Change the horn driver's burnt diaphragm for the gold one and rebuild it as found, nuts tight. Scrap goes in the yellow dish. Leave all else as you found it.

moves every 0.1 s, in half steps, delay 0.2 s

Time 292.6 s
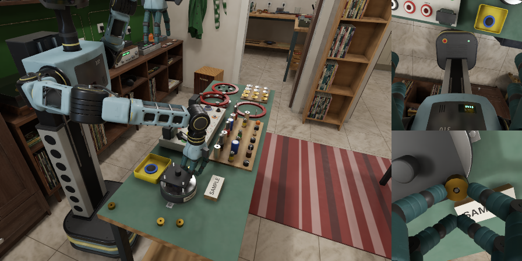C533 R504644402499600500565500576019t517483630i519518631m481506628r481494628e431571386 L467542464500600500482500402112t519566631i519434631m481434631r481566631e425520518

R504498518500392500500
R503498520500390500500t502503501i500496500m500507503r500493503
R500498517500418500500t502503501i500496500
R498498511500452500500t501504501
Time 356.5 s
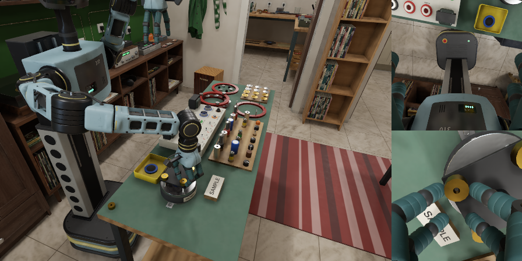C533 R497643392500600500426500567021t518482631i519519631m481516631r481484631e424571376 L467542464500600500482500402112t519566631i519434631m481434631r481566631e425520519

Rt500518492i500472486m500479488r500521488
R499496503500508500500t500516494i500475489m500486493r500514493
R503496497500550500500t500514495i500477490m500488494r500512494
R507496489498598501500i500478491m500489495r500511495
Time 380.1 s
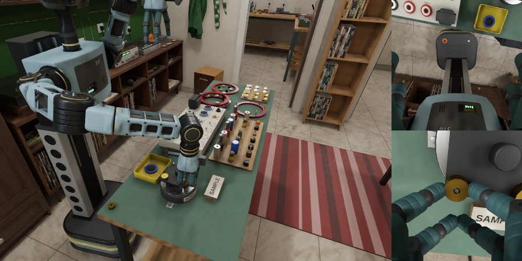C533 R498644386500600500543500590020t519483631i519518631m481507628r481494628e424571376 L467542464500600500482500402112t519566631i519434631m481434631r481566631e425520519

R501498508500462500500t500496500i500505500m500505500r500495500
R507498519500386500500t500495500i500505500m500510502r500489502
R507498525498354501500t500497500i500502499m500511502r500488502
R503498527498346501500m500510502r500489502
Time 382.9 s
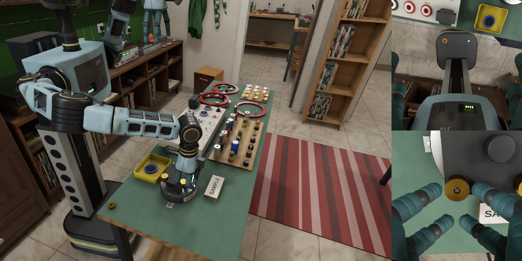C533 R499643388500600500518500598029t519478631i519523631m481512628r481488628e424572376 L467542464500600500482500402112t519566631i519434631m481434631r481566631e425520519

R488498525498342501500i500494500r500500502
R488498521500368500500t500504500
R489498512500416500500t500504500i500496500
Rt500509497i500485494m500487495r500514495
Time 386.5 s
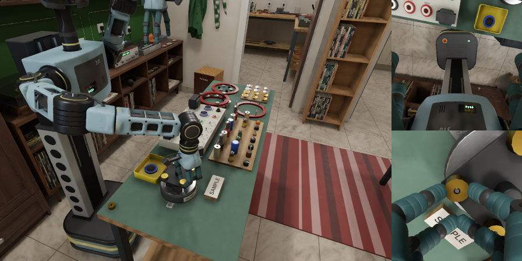C533 R498644390499600500468500595017t518484630i519517630m481506627r481495627e425572377 L467542464500600500482500402112t519566631i519434631m481434631r481566631e424520519

R492496477500658500500t500507498i500489496m500494497r500506497
R486496479500658500500t500501500i500501500m500500499r500501500e494492494
R489496487500606500500t500498500i500502500m500502500r500498500e497488499
R498498501500510500500t500496500i500504500m500504500r500496500e502496506
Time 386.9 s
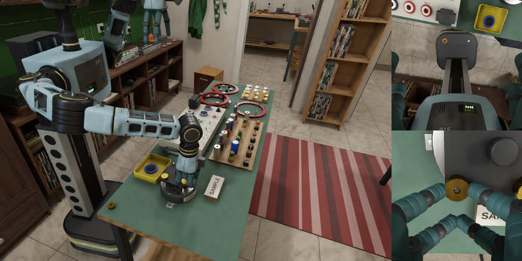C533 R498644386500600500553500585019t518483630i519518630m481507627r481494627e424572376 L467542464500600500482500402112t519566631i519434631m481434631r481566631e424520519

R505498515500420500500t500496500i500504500m500504500r500496500
R508498523500366500500
R505498526498348501500i500501500m500509502r500491502
R499498528500344500500t500499500m500510503r500489503
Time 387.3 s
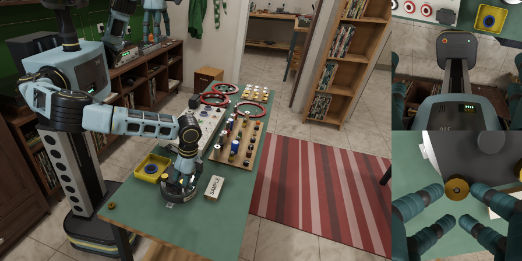C533 R498644387500600500539500592028t518479631i519522631m481511628r481490628e424571376 L467542464500600500482500402112t519566631i519434631m481434631r481566631e425520519

R493498528500342500500t500504500i500496500m500503503r500496503
R488498525500342500500
R486498520500368500500i500496500
R489498512500416500500t500499500i500496500
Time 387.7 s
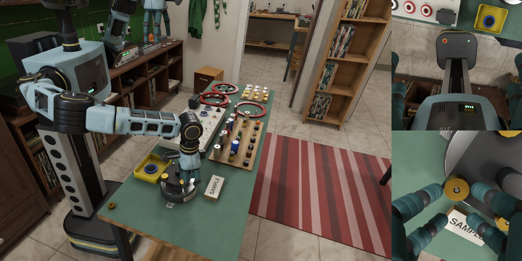C533 R498643391500600500453500588024t518481631i519520631m481517631r481483631e424573376 L467542464500600500482500402112t519566631i519434631m481434631r481566631e425520519

Rt501500500i500498500m500501500
Rt500511496i500484494m500484493r500516493
R499498503t500522491i500470484m500470483r500531483
Rt500525488i500464478m500466478r500533478
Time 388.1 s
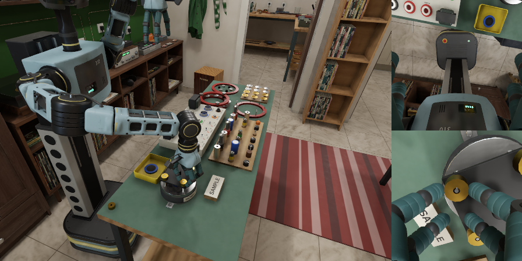C533 R497643392500600500424500566019t519482630i519518631m481513630r481487630e424573376 L467542464500600500482500402112t519566631i519434631m481434631r481566631e425520519

Rt500520490i500468482m500478486r500522486
Rt500518492i500471485m500481489r500519489
R500498500499526498500t500515494i500476488m500485492r500515492
R506496494499574498500t500514495i500477490m500486494r500513494
R508498487500618500500t500513495i500478491m500488494r500512494e511492513
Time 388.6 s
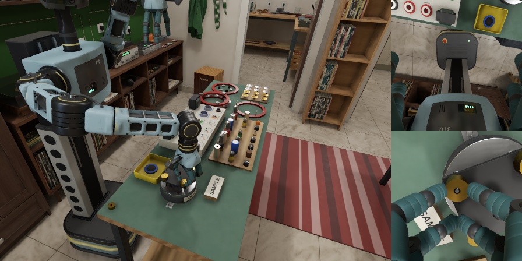C533 R497644392500600500425500566017t518484630i519517630m481505627r481495627e424573376 L467542464500600500482500402112t519566631i519434631m481434631r481566631e425520519

R508498480500646500500i500480491m500489494r500511494e513496512
R503498478500654500500t500511496i500481492m500490495r500510495e507490508
R498498477498658501500i500483493m500492496r500508496e501494504
R492498477498658501500t500510497i500484494m500493497r500507497
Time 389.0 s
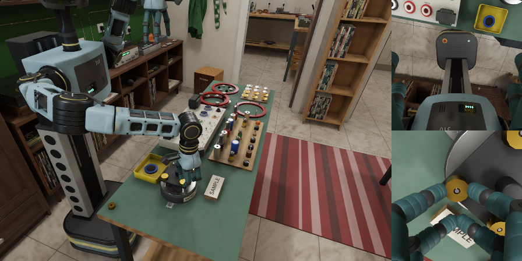C533 R499644389500600500478500598017t518484630i519517630m481506627r481494628e424572377 L467542464500600500482500402112t519566631i519434631m481434631r481566631e425520519

R488498479500658500500t500509497i500485494m500494497
R486498486499630498500r500506497
R490498491499584498500t501509497i500486495m500495497
Ri500487496m500495498r500505498
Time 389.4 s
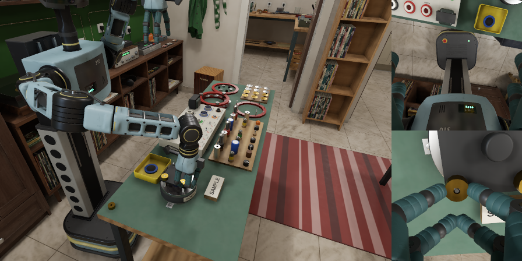C533 R498644386500600500562500579018t518483630i519517630m481506628r481494628e423571375 L467542464500600500482500402112t519566631i519434631m481434631r481566631e425520519

Rt501508497
Rt501508498m500495498r500504498
Ri499486495m500496498
R496498506500498500500t501506499i499490497m500497499r500503499
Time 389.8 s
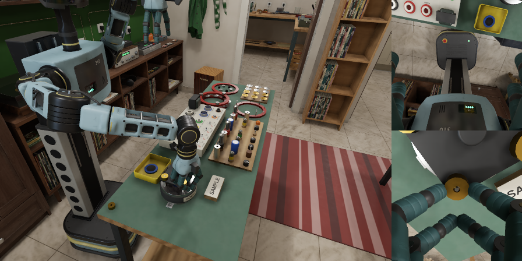C533 R497644384500600500580500560019t518483630i519518631m481506628r481494628e423570375 L467542464500600500482500402112t519566631i519434631m481434631r481566631e425520519

R498498505500488500500t500502499i500497499m500499499r500501499
R501498508500470500500t500499500i500501500m500501500r500499500
R504498511500440500500t500497500i500503500m500503500r500497500
R505498515498410501500t500495500i500505500m500505500r500495500
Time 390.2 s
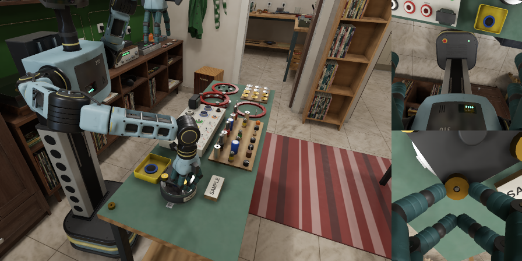C533 R497643385500600500576500565021t518482631i519519631m481507628r481493628e423570375 L467542464500600500482500402112t519566631i519434631m481434631r481566631e425520519

R507498519498390501500t501494500i500505500m500511502r500488502
R505498520500388500500t501504500i500495500m500506503r500493503
R503498514500418500500t501509498i500487497m500493499r500507499
R499500509500452500500t500504500i500495500m500500501r500500501
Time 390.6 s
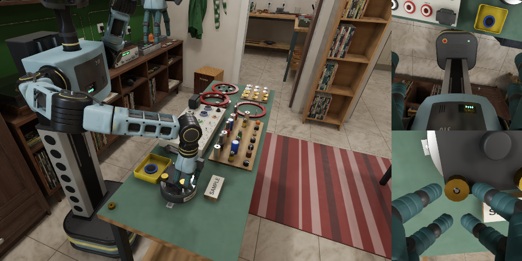C533 R498643387500600500532500595029t518478631i519523631m481515630r481484630e424572376 L467542464500600500482500402112t519566631i519434631m481434631r481566631e425520519

R498498505500478500500t500504499i500493498m500496499r500505499
R499498503500494500500t500513495i500479491m500486493r500514493
R497498499500520500500t500520491i500469484m500474485r500526485
R496498495500544500500t500518492i500472486m500480489r500519489
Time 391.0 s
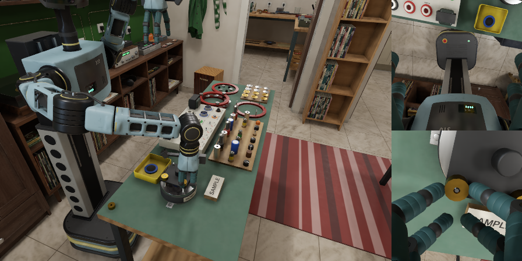C533 R499643388500600500510500599020t519482631i519518631m481508628r481492629e424572376 L467542464500600500482500402112t519566631i519434631m481434631r481566631e424520519

R495498493500564500500t500517494i500473488m500485492r500515492
R495498491500570500500t500516494i500475489m500486493r500514493
R493498492500574500500t500515494m500487493r500513493
R491498493498574501500t500514495i500478490m500488494r500512494
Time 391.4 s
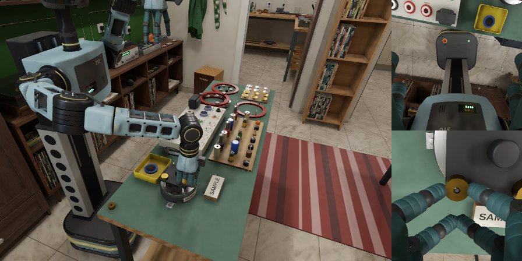C533 R498644387500600500538500593018t518483630i519517631m481505627r481494627e424572376 L467542464500600500482500402112t519566631i519434631m481434631r481566631e425520519

R491498493498574501500t501512495i500480491m500490495r500510495
R491498493500570500500t501512496i500481492m500491496r500509496e497492499
R492496496499550498500t501511496i500482493m500492496r500508496
R494496500499528498500t501510497i500483494m500493497
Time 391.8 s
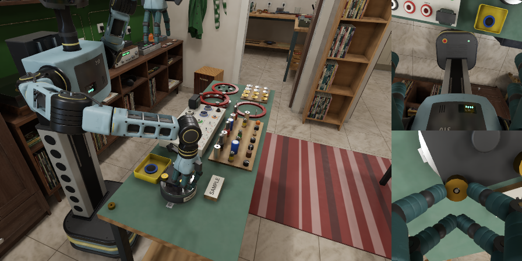C533 R497644385499600500572500570018t518483630i519517631m481506627r481494628e423571375 L467542464500600500482500402112t519566631i519434631m481434631r481566631e425520519

Ri500484494r500507497
R496498501500504500500t501509497m500494497r500506497
Ri499485494m500495498r500505498
R497498503t501508497i499486494m500496498r500504498
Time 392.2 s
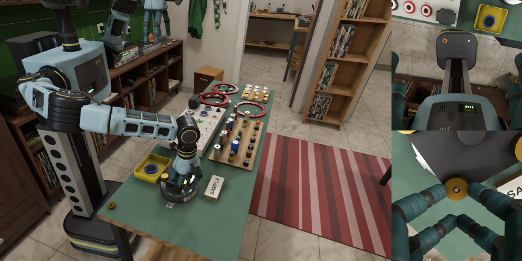C533 R497644385500600500579500561019t517483630i519518631m481506628r481494628e423570375 L467542464500600500482500402112t519566631i519434631m481434631r481566631e425520519

Rt501504499i500493498m500498499r500502499
Rt500500501i500499500m500499500r500501500
Rt500498500i500502500m500502500r500498500
Rt500496500i500504500m500504500r500496500
Rt500494500i500505500m500511501r500490501
Rt501494500m500512502r500488502
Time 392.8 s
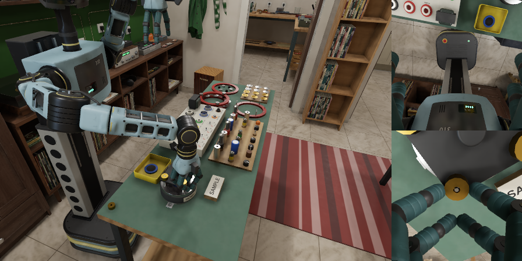C533 R497643385500600500580500560024t517481631i519520631m481508628r481492628e423570375 L467542464500600500482500402112t519566631i519434631m481434631r481566631e424520519

Rt501498500i500501500m500511502r500489502
Rm500507502
Rr500496501
Rm500503501r500497501
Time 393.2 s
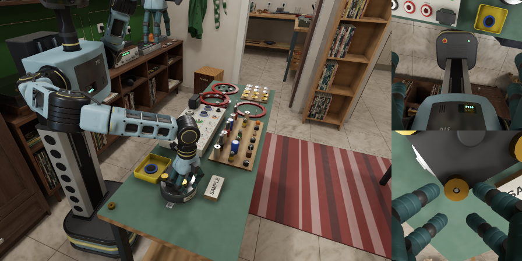C533 R497644385500600500580500560031t518476631i519524631m481520630r481480630e423570375 L467542464500600500482500402112t519566631i519434631m481434631r481566631e425520519

R496484501500496500500
R496464501500490500500
R477446502500472500500
R448438501500446500500
R411450499498420501500
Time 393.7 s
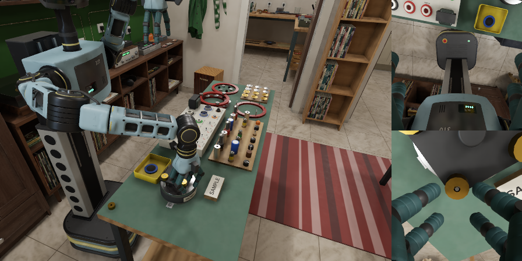C533 R497641385500600500578500563031t518476631i519523631m481523631r481477631e422568374 L467542464500600500482500402112t519566631i519434631m481434631r481566631e425520519

R382468497498402501500
R365492496499392503500
R359510496501388502500
R360526498501388504500
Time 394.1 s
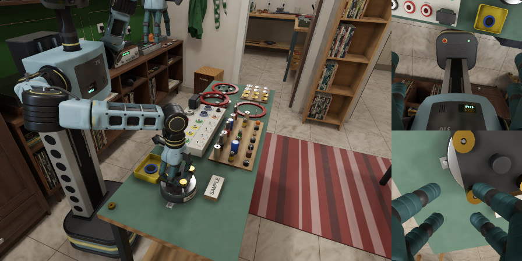C533 R483633384501600499544500590031t518476631i519523631m481523631r481477631e407565363 L467542464500600500482500402112t519566631i519434631m481434631r481566631e425520519

R361536498501388502500
R362544500499388503500
R364552499499388503500
R371562501499388503500
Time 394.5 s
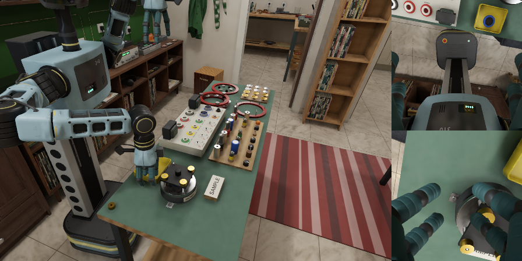C533 R461637384501600500483500599031t518476631i519523631m481523631r481477631e388571355 L467542464500600500482500402112t519566631i519434631m481434631r481566631e425520519

R379572500499390504500
R398578500501398504500
R426580501501410502500
R454566501501434502500
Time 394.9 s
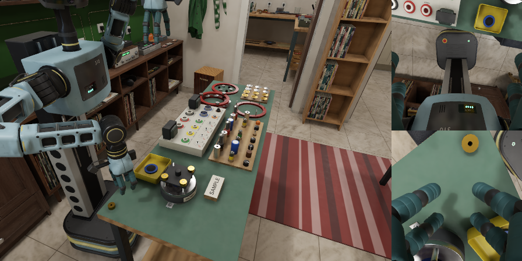C533 R440648383501600500428501570031t518476631i519523631m481523631r481477631e370579353 L467542464500600500482500402112t519566631i519434631m481434631r481566631e425520519

R477540502498460501500
hold
hold
R497498503500500500500
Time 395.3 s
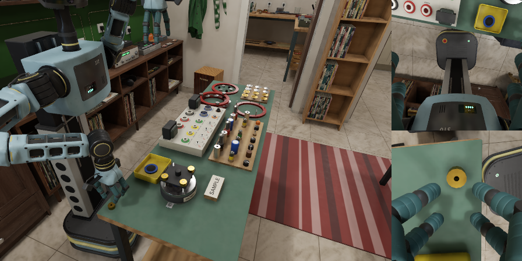C533 R433658383500600500408500540031t518476631i519523631m481523631r481477631e366581353 L467542464500600500482500402112t519566631i519434631m481434631r481566631e425520519

hold
R499500503
R501512502
R503526501
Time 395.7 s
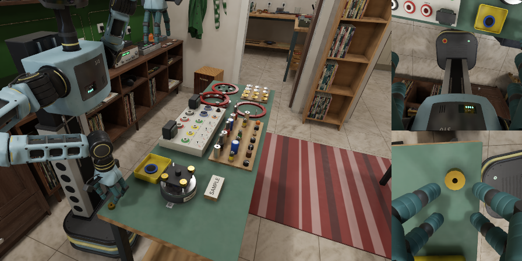C533 R432658383500600500408500539031t518476631i519523631m481523631r481477631e366581353 L467542464500600500482500402112t519566631i519434631m481434631r481566631e425520519

R501534502
R501532502
R499526503
R499518503
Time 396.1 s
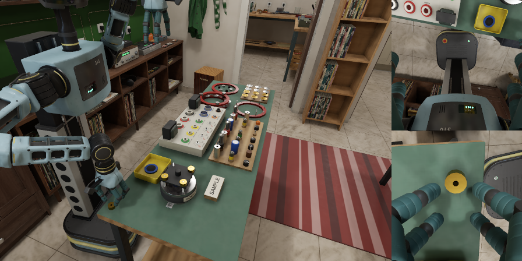C533 R433662383500600500408500539031t518476631i519523631m481523631r481477631e368581353 L467542464500600500482500402112t519566631i519434631m481434631r481566631e425520519

R499510503
hold
hold
Rt500505500i500494500m500495500r500505500
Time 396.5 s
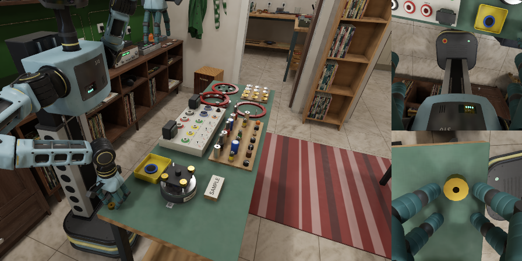C533 R433665383500600500408500539031t518476631i519523631m481523631r481477631e369581353 L467542464500600500482500402112t519566631i519434631m481434631r481566631e425520519

hold
Rt500505500i500494500m500495500r500505500
Ri500498500m500498500r500502500
Rt500504499i500493498m500494498r500506498
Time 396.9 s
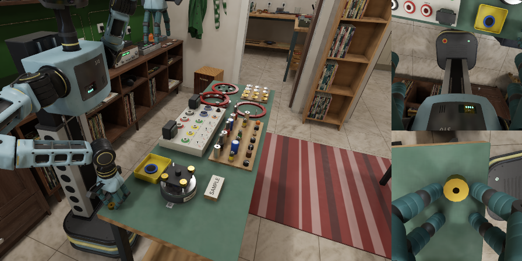C533 R433665383500600500408500539023t518480631i519519632m481519631r481481631e369581353 L467542464500600500482500402112t519566631i519434631m481434631r481566631e425520519

Rt500507497i500487495m500489496r500511496
Rt500510496i500482493m500485494r500515494
R498492501i500484493m500489495r500511495
R498482501t500511497i500482493m500492497r500507497
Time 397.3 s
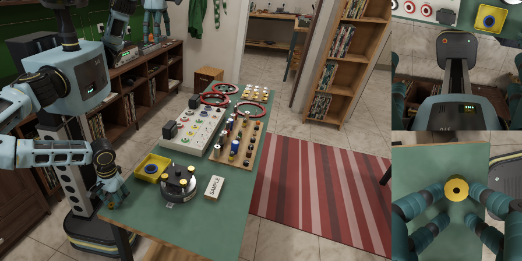C533 R433665383500600500408500539019t518482631i519517631m481511629r481489629e369581353 L467542464500600500482500402112t519566631i519434631m481434631r481566631e425520519

R499472503m500495498
R499468503
R499476503
hold
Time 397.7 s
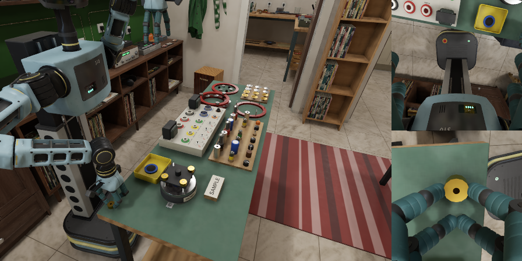C533 R433663383500600500408500539018t518482631i519517631m481506627r481493627e368581353 L467542464500600500482500402112t519566631i519434631m481434631r481566631e425520519

R499494503
hold
hold
hold
hold
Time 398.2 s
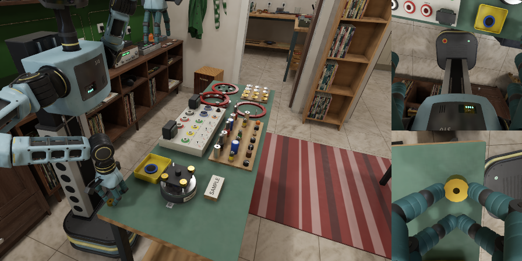C533 R433660383500600500408500539018t518482631i519517631m481506627r481493627e367581353 L467542464500600500482500402112t519566631i519434631m481434631r481566631e425520519

R499500503
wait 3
R506480504500474500500
R517460511500446500500
R535440522500410500500
